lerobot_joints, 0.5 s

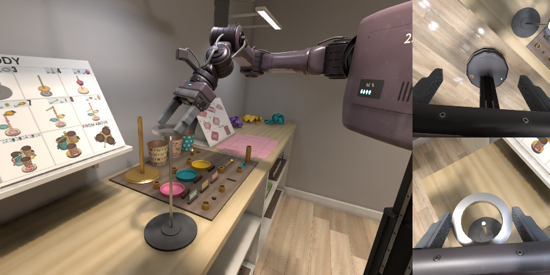R joints 85 52 -77 112 -62 -21 -64, 580 -113 319, 59 31 -74, 46 -89 0, 87. L joints 154 7 -138 79 -78 67 140, 498 117 521, 0 0 -100, 0 -100 0, 110. Torso joints 840. Base. Camera 557 398 443, -12 -95 -29, -99 12 4
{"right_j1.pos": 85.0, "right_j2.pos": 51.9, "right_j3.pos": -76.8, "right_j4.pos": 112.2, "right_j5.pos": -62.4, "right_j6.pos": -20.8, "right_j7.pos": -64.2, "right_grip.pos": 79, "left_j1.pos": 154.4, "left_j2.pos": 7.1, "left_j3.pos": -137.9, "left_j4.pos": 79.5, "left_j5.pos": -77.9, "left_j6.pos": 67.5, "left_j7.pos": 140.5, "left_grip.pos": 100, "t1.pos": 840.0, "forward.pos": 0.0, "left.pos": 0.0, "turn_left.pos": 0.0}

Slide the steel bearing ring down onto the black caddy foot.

{"right_j1.pos": 82.9, "right_j2.pos": 52.6, "right_j3.pos": -77.8, "right_j4.pos": 112.5, "right_j5.pos": -59.6, "right_j6.pos": -22.6, "right_j7.pos": -66.3, "right_grip.pos": 70, "left_j1.pos": 154.4, "left_j2.pos": 7.0, "left_j3.pos": -138.0, "left_j4.pos": 79.4, "left_j5.pos": -77.9, "left_j6.pos": 67.5, "left_j7.pos": 140.4, "left_grip.pos": 100, "t1.pos": 839.9, "forward.pos": 0.0, "left.pos": 0.2, "turn_left.pos": 0.0}
